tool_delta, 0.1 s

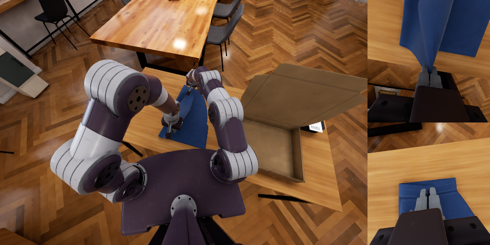R 79 755 699, 11 87 48, 97 0 -23, 7. L -56 654 287, -1 100 -1, 95 0 -30, 7. Base. Camera 840, 0 89 45, 100 0 0

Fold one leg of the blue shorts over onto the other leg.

R502501505500500500499 L506523501500500500501 B500500500
